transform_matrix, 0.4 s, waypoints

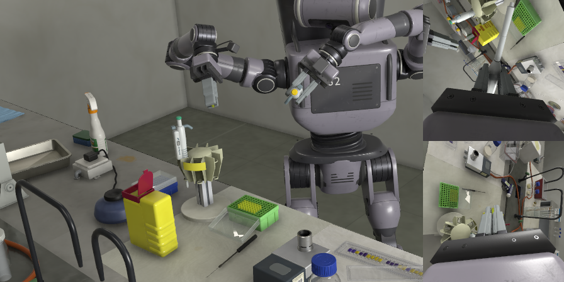R 508 -412 358, 73 5 -68, 67 -30 68, 6. L 500 -193 351, 36 -72 -59, 34 69 -64, 23. Camera 2086 -325 912, -92 -6 -39, -2 99 -10
right matrix: 0.169 0.665 0.727 0.508 0.952 -0.300 0.054 -0.412 0.254 0.683 -0.684 0.358; gripper: 0.006
left matrix: -0.869 0.335 0.364 0.500 -0.038 0.688 -0.724 -0.193 -0.493 -0.643 -0.585 0.351; gripper: 0.023

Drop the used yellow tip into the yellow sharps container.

right matrix: 0.048 0.814 0.579 0.550 0.990 0.038 -0.135 -0.518 -0.132 0.580 -0.804 0.324; gripper: 0.000
left matrix: -0.715 0.625 0.314 0.446 0.360 0.714 -0.600 -0.192 -0.600 -0.316 -0.735 0.312; gripper: 0.000
